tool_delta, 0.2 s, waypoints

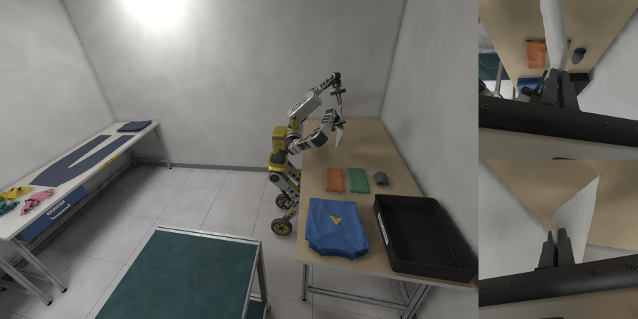R 671 798 1543, 56 74 37, -81 42 40, 3. L 711 673 1720, 7 86 -51, 92 -25 -30, 4. Base. Camera 1913, -7 54 84, 99 13 0

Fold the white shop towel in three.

R503495487494510496497 L504497504501500498498 B500500500
